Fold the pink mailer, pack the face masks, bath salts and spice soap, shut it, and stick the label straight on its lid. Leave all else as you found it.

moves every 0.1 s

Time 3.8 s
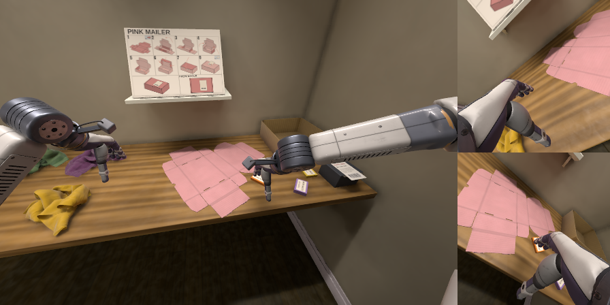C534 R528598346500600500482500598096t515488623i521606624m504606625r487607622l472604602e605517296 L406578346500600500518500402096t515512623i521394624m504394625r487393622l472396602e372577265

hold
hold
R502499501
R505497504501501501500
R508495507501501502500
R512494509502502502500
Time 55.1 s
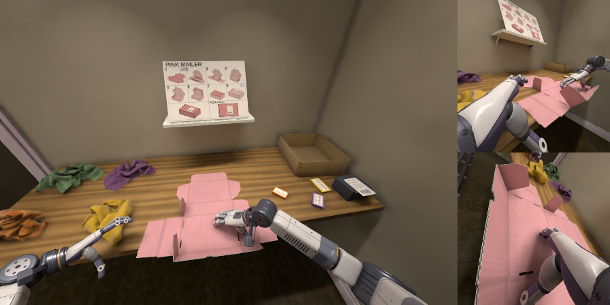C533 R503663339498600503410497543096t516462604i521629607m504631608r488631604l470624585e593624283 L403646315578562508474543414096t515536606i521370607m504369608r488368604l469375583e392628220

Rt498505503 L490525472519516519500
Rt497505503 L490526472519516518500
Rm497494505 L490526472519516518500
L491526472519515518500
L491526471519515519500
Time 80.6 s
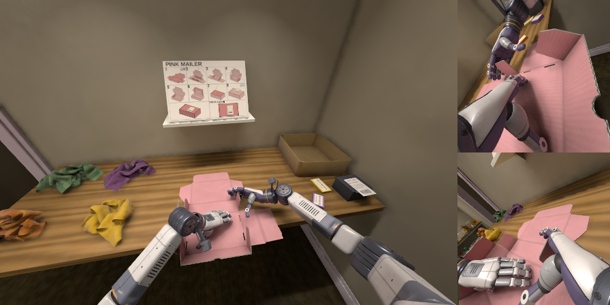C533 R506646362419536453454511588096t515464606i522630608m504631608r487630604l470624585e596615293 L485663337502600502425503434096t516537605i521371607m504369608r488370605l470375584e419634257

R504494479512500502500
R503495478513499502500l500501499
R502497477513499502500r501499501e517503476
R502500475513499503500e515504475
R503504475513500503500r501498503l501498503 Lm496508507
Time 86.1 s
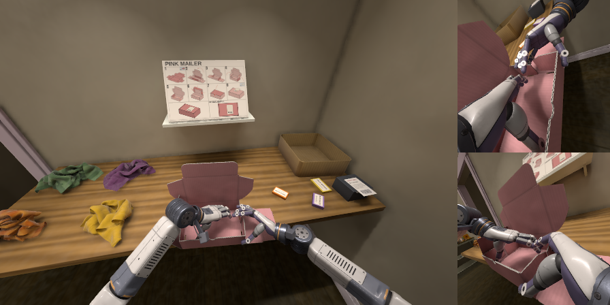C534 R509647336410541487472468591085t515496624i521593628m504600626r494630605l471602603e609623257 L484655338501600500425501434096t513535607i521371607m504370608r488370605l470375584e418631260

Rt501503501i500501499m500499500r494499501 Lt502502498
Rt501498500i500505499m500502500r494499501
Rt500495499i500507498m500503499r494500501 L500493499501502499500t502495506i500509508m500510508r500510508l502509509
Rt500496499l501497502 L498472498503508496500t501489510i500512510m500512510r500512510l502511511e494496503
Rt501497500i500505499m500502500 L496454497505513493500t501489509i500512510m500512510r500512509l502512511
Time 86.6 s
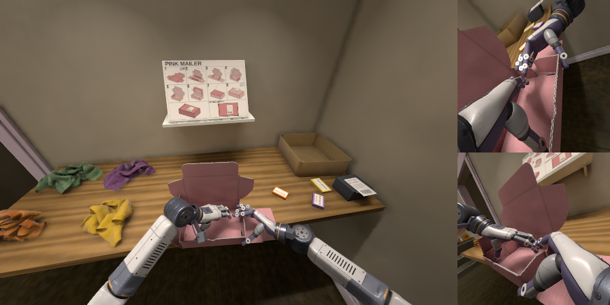C534 R509647336410541487472468591093t514490623i521596627m504602625r493631605l472600605e608623257 L484650337503600502422504438096t515531611i521378614m504377615r488377611l472384593e417631261

Rt501497500 L495447496506515491500t500491506i500513509m500512508r500512508l500511509
Ri500505498m500501500 L491450494506515490500t500494504i500514508m500513508r500512507l500514509
L483453493506514488500t500496502i500516506m500513505r500512506l500512507
L473458491505513487500t500496502i500515504m500513503r500512503
Rt500500499 L467462489505512486500t500494503m500512501r499511501l500510504
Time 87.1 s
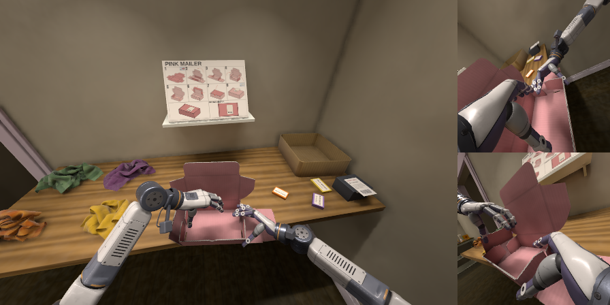C534 R509647336410541487473468591096t515486622i521597627m504603625r493631604l472599605e608623257 L477625334523597510411525461096t515520619i521400625m504397625r488396622l473403606e408626262

L461468489505511486500t500492504i500513500m500512500r499512500l500510503e479497484
L454478490504509485500t500490505i500511500m500512500r500512500l500510502e481500479
L449489492503508486500t500489503i500510500m500512500r500512500l500514500e482501477
Rt500503501i500504499 L446499493503507487500t500489502i500511500m500512500r500512500l500512500
Rt500504502i500503499m500499500 L444504494503506487500t500487501i500511500m500512500r500512500l500504500
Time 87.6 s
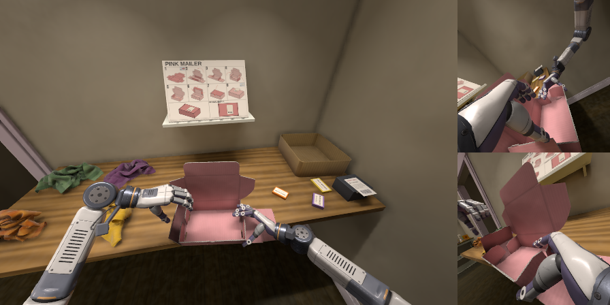C534 R509647336410541487473469591096t515486622i521598627m504603625r493631604l472599605e609623257 L452614328550586512417551480070t515503625i521419626m504418625r487417622l473424609e396625250

L445507495502505487500t500489500i500511500m500512500r500512500l500503500
Rt500503501 L453507496501504489500t500490500i500506500m500505500r500505500
Rt500501500i500504499 L473505498t500491500m500504500r500504500
Rm500501500 L491503500500501499500t500490500i500501500r500502500
Rr495498501 Lt500490500
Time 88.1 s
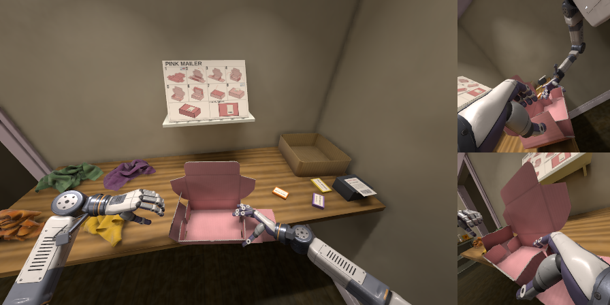C534 R510647336410541487473469591096t515487622i520600626m504603625r492632604l472599605e609623257 L437616326561579512423562485045t515487625i521427626m504427625r487426622l473425609e394624247

Rt499500500 Lt500498500i500501500
Lt501491499i500506499m500503499
Ri500501500r495499501 Lt500497500i500501500m500501500
L501500500t501489498i500504499m500502499
L501500499t500498500i500497500m500498500
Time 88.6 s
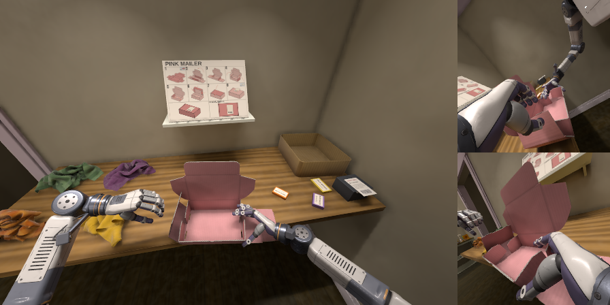C534 R509647336410541487473469591096t515486622i521601626m504603625r492632603l472599605e609623257 L437616326560579512423562485032t516477624i521431625m504429625r487427622l473425609e394624247

hold
hold
hold
R501502502499501500500t500502501
R501502503500501500500t500510503i500496501m500497501r495498502
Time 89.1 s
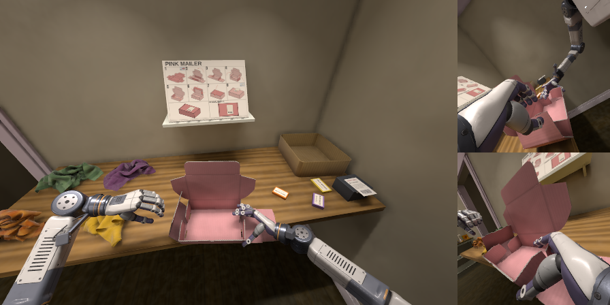C534 R510647336410541487473468591096t515486622i521600626m504603625r492632603l472599605e608623257 L437616326560579512423562485036t515478624i521428625m504427625r487427622l473425609e394624247

R500501503501501501500t500519504i500491502m500495501r496497502
R500501503501501501500t500525504i500489502m500493501
R500501503501501500500
R501500503501501500500i500498500m500493499r497497502l500498501
Rt500505502i500501498r497498502l501494503
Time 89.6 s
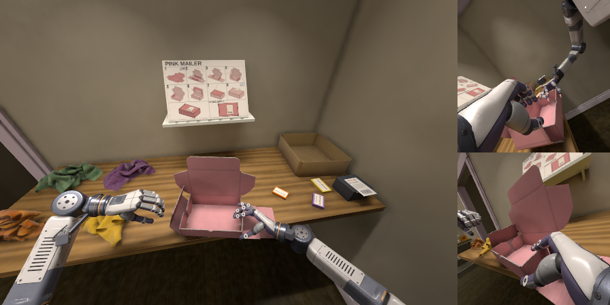C534 R510647338409541490474465590065t515508626i520584629m504594626r489631604l472598606e607625256 L437616326560579512423561485036t515478624i521428625m504427625r487427622l473425609e394624246

R500500501500500500500t500498500i501504497m500498499
Rt500495500i501505497r498499501l501495502
Rt500493499i500506498m500502500
Rt500495499i500503499m500501500l500497501
Rt500496499i500502500
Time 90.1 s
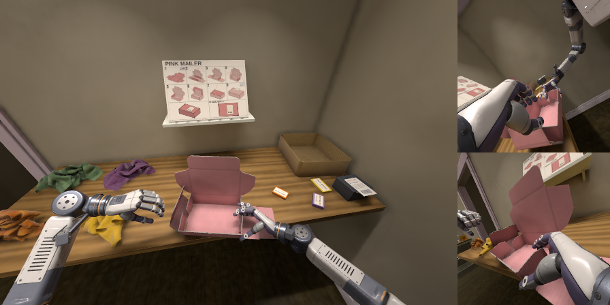C534 R510647338409541490474465590077t515500626i521590626m504594625r489631604l472592608e607625256 L437616326560579512423561485036t515478624i521428625m504427625r487427622l473425609e394624246

Rt500497499
Rt500497499i500502500
R500501500t500498499
Rt500495499i500511499m500509500l500512495
hold
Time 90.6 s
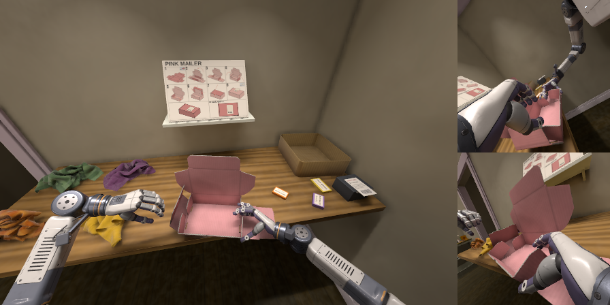C534 R510647338409541490474465590089t515494625i521598626m504599625r489632604l472597606e607625256 L437616326560579512423562485036t515478624i521428625m504427625r487427622l473425609e394624246

Rr498499501
Rt500497500i500503500m500503500r499487510
Rr499464520l499503499
Rr499462520
Rr497469513
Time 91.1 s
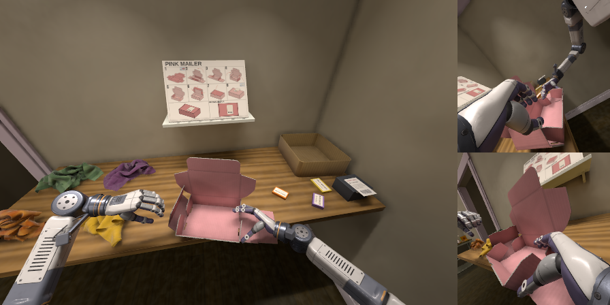C533 R510646338409541491474463589096t515491624i521603625m505603626r492605621l472603603e607625256 L437616326560579512423562485036t515478624i521428625m504427625r487427622l473425609e394624247

Rr496478507
R500505501t500506501i500494501m499496500r495495500l501495503
R500505502498501500500r495503498
R500505503499502500500i500495500m500495500
R500504503499503500500t500504501i500499500m500499500r496499499
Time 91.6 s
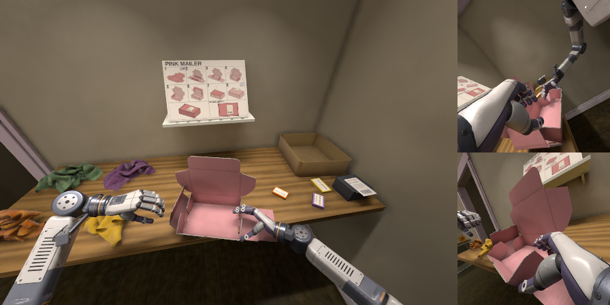C534 R509646339409541493476463590086t515496625i521597626m504599625r490601622l473598605e606626256 L437616326560579512423562485036t515478624i521428625m504427625r487427622l473425609e394624247

R500504502t501514501i500495501m500497500
R500503502499502500500t501523501i500490501m500495500
R500503502i500491501
R499503501499501500500t500508500m500496500
Rt500495500i500502500m500499500
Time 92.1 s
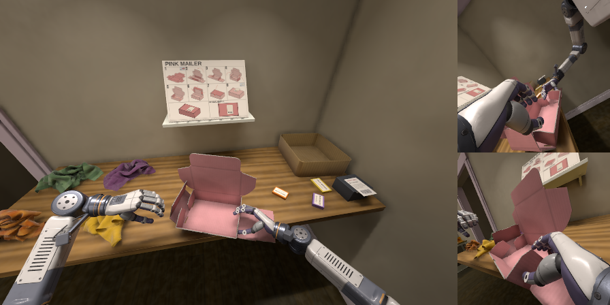C534 R509646340409541495478462590059t516516626i521587627m504594625r490600621l472598605e605626255 L437616326560579512423562485036t515478624i521428625m504427625r487427622l473425609e394624247

Rt500490500i500504499
R500503500t500489499i500505499m500502500
Rt500485499i500507499m500503500r498497501
Rt500489499i500506499r497497501
hold
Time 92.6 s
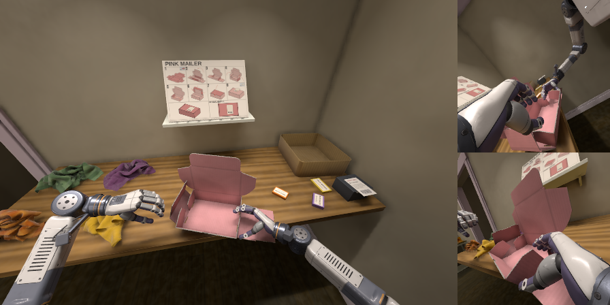C534 R509647340409541495478462590084t515498625i521597625m504596625r490600621l472598605e605626255 L437616326560579512423562485036t515478624i521428625m504427625r487427622l473425609e394624247

Rr497496501
R500500501500500500500r496496501
Rr496495501l500499501
R500501500r496495501
Rr496496500
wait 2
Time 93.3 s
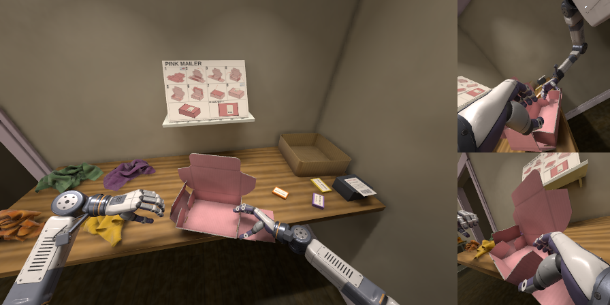C534 R509646340409541496478461589084t515497625i521597625m504596625r488597621l472596606e605626255 L437616326560579512423562485036t515478624i521428625m504427625r487427622l473425609e394624247

R500503499498500500500l500502499 L500500500
R500504497497500501500r497498501 L501499499
R500505496l501502499 L501499498
R500504497497500500500
hold
hold
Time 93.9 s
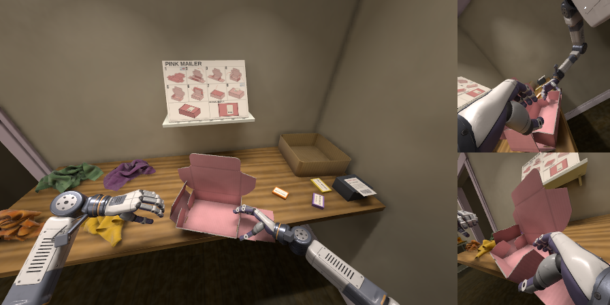C534 R509646339409541495478462590084t515497625i521597625m504596625r488599621l472598606e606626255 L437616325560579512423562485036t515478624i521428625m504427625r487427622l473425609e394624246

L501501502501501501500t500502500i500499500m500499500r500499500l500499500
Rr496496501 L507502507502504505500t500514500i500487500m500487500r500488500l500487500
L515503513504507510500t500525500i500475500m500478501r500477500l500481498
Rr497495501 L519504516505508512500t500530498i500467497m500473500r500472499l500478495
L520504516505508513500t500531493i500464489m500465491r500465491l499473486
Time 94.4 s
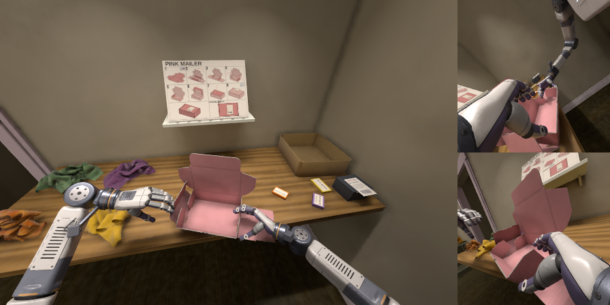C534 R509646339409541495478462590084t515497625i521597625m504596625r487599621l472598606e606626254 L442617329552585511415553494081t515501625i521403625m504406626r487405622l473406607e394622253

L520504515505507513500t501529488i500468483m500465483r500465483l497470478
L519504515505507513500t499524485
Rr497495501 L520504515505507512500t498515489i500489491m500488491
L520504515505508512500t499508492m500495496r500496496l499496495
L520504515505508512500l499498497
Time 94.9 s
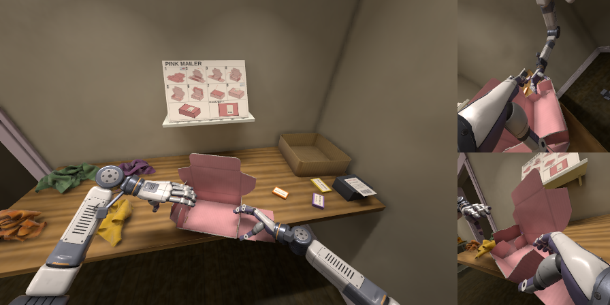C534 R509646339409541495478462590084t515497625i521597625m504596625r487598622l472598606e606626254 L452620338532594513405530512096t514536607i521371607m504370608r487370605l470377586e399616269

Rr497495501 L520504515505507513500
Rl500501499 L520504515505507513500
L520505515505507513500
L519505514504507512500
Rr497495501 L519505514504508512500
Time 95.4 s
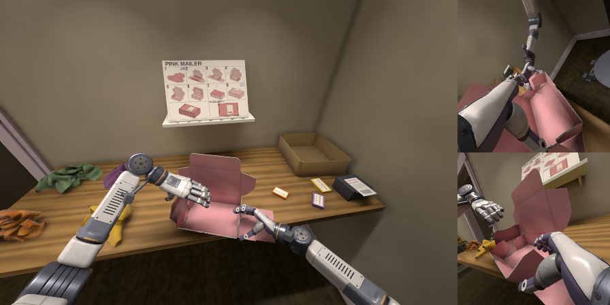C534 R509646339409541495478462590084t515497625i521597625m504596625r487598622l473596606e606626254 L461622345512598518404507526096t515536606i521370607m504370608r487369604l470377586e406609281

Rl499504498 L520504514505508512500
L520505515505507512500
L519507516505506513500
L517510517505506513500
L513516520506504512500
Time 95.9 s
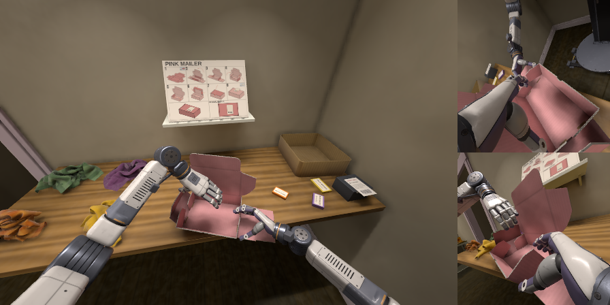C534 R509646339409541495478462590084t515497625i521597625m504596625r487598622l472597606e606626255 L469625353494597525408485536096t515536606i521370607m504370608r487369604l470377586e414604289

Rl499504498 L508523523506501512500e509486512
Rr497495500 L504527524505498511500e507487511
L500528524505497510500
L498531520504498508500
L495531516503499506500
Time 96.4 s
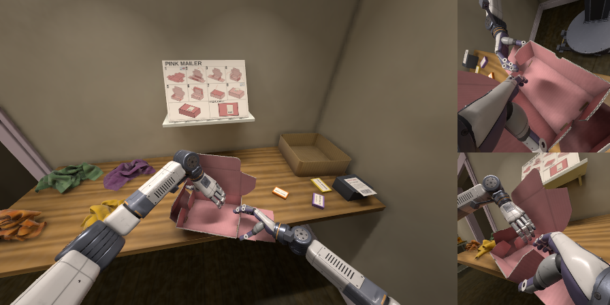C534 R509646339409541495478462590084t515497625i521597625m504596625r487597621l472599605e606626255 L470638365475591533412465532096t515536606i521370607m504369608r487369604l470377586e419599294

Rr497496501l500502499 L491533511
L489532508501500501500
L492521504
hold
hold
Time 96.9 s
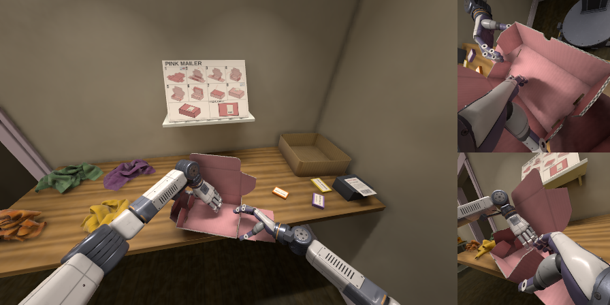C534 R509646339409541495478462590084t515497625i521597625m504596625r487597621l472599605e606626255 L466650368472590534413461532096t515536606i521370607m504369608r487369604l470377586e421602293

Rr497496502
Rl500501499
L500504501
Rr497495501l501501499 L501510501
Rl500502499 L501514500
L501516500
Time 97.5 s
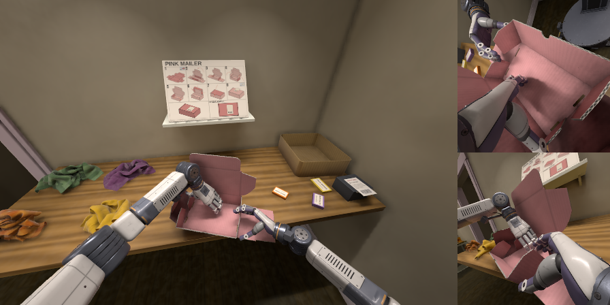C534 R509646339409541495478462590084t515497625i521597625m504596625r488598622l473597606e606626255 L467653368472590534413462532096t515536606i521370607m504369608r487369604l470377586e422603292

L500512501
Rr497496500
hold
L500510501i502501501
hold
R501502501 Lt501499500
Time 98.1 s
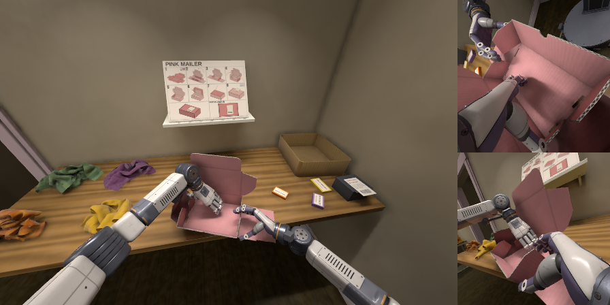C533 R510646339409541495478462590084t515497625i521597625m504596625r487596622l472598605e606626255 L467654368475591534412464532096t515537606i520370606m504369608r487369604l470377586e422604293

R507492499502498499500l500502499 Li503500501
R514481497506495497500r498498500
R514476496511492495500r500501500l500501499
R511479495514489494500r501503500l501500500
R508482494515488494500r502503500l500499500
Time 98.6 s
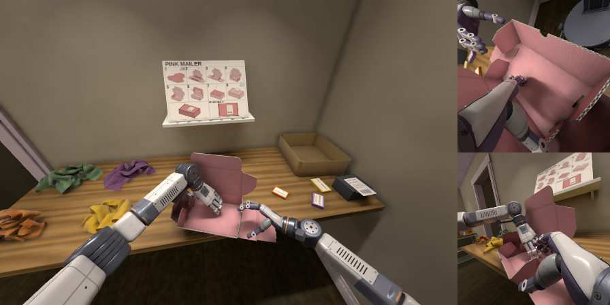C533 R515637336413549492464450579084t515497625i521597625m504596625r486596622l473597606e611622255 L467654368475591533412464532096t515537605i520370606m504369608r487369604l470377586e422603293

R507484495514489494500l500501500 Lt501498502i503501502
R504490498509493496500
Rl500500501
Rl500500501 Li504502501
hold
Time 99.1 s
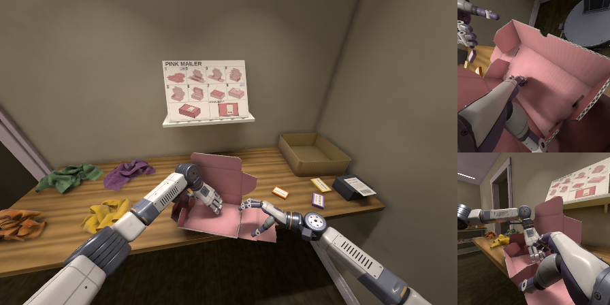C533 R517634335416554491456444570084t515497625i521597625m504596625r487598622l472597606e613620256 L467654368475591533412464532096t515537606i521370606m504369608r487369604l470377586e422603293

R500501501
Rt504502500i500503499m500501500 Lt501498502
Rt532521500i501510497m500509500r500504499l500501500
R500501502t554548487i503530486m500526497r499515497l497506497 Li504502502
Rt551573468i505537478m500546484r498527491l493514491
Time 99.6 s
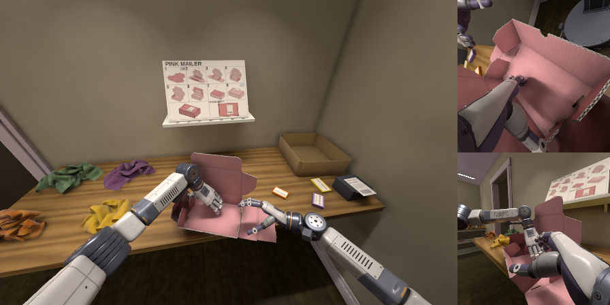C533 R517634335416554490456444570073t560528620i523618617m504615624r486608620l471601604e613620256 L467654368475591534412464532096t515536606i521370606m504369608r487369604l470377586e422603293

Rt517581454i504529480m500540482r496535484l490519485 Li504502503
Rt487563461m500527483r496530481l491519484
Ri501508492m500512489l494512489
Rt486511494i501505495m500506494r499507493 Li504503502
Rt493504499i501504496r500503496l499502497
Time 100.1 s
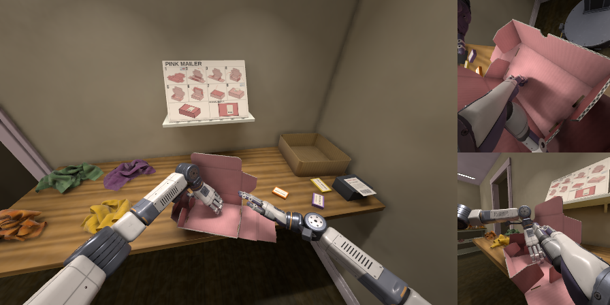C533 R517634335416554490456444570030t557603575i527642598m504653602r482643600l461620589e613620256 L467654368475591533412464532096t515536606i521370607m504369608r487369604l470377586e422603293

R501502502503498499500t497501500l500500499 L498510498501499503500
R501504503507494499500e495503506 L497510495501497503500
R501506504510491498500r500501499l499504495 L497510492500496503500
R501507504511490498500 L497510491500496504500t502499501
R501507503511489497500l499504495 L497510490500496504500
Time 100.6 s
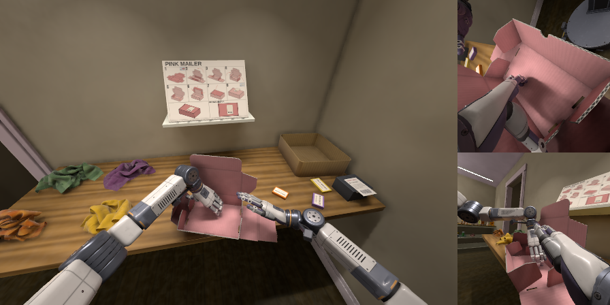C533 R517636335419557488447436555030t555604575i527643597m504654602r482645597l460621588e610622259 L467654365473591532411464527096t514536606i521370606m504369608r487369604l470377586e420605291

R502508503511489497500 L496510490500496503500t503499501
R501506503508492498500l500499501 L496510492501496503500
R500504502504496499500l500502497
Li504504503
hold
Lt504499500
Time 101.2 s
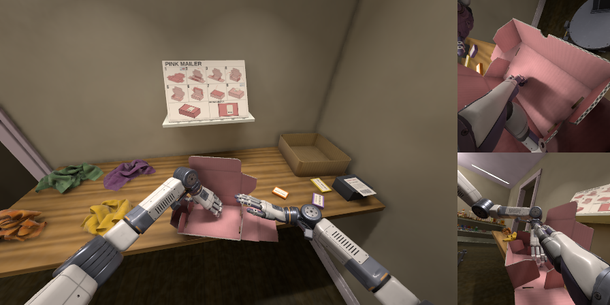C533 R518638336422561487440432543030t555604575i527643597m504654602r482645597l461620589e607623263 L467654363472591532410464523096t514536606i521370606m504369608r487369604l470377586e417607289

hold
Lt504499501i504504504
R500500500 L497510499500500504500
Lt504498502
hold
Li505505503
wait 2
R500505502506493498500 L497510493500497504500
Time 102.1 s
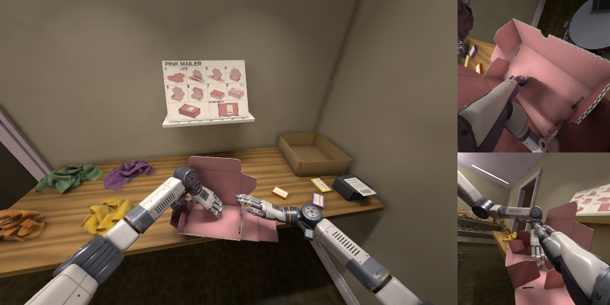C533 R518638335422561486440432542030t555604575i527643597m504654602r482645597l461621588e607623262 L467654363472591531410464523096t515537606i521370606m504369608r487369604l470377586e418607289

R501509503513487497500 L496510487500494504500i505505504
R502511504517484496500 L495510483500492503500
R502511503517484496500 L495510483500492503500
R502511503516484496500 L496510483500492504500
R502511503516483496500 L497510482500492504500t502498501
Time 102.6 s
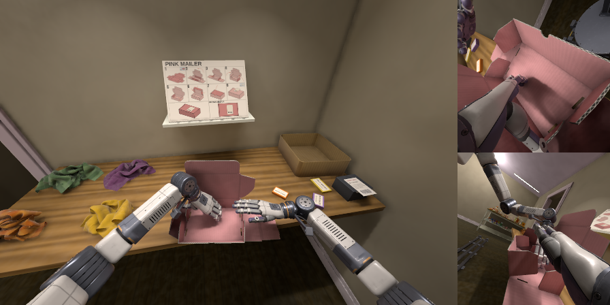C533 R519644336430570485429430503030t555604575i527643597m504654602r482645597l461621588e602624272 L466654355468591527407464512096t516537606i521370607m504369608r487369604l470377586e413611284

R502511503516483496500 L497510482500492504500
R502511503517484496500 L496510482500492503500
R502511503517484495500 L496510483500492504500
R502511502515485496500 L496510484499493504500i505505504
R501507502509490497500 L497510489499495504500t502497502
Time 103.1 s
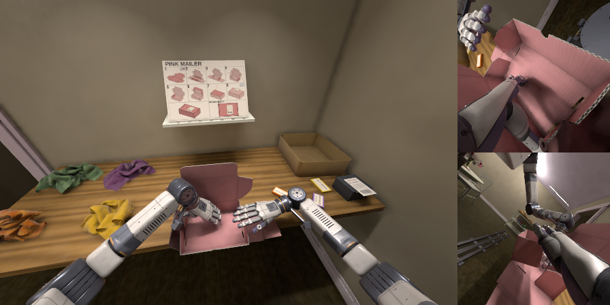C533 R521649337439578488429439464030t555604575i527643597m504654602r482645597l461621588e597622281 L466654347465591523406465499096t515537605i521370607m504369608r487369604l470377586e410614279

L497510494
hold
R501501501500500500500
hold
Rl500499501
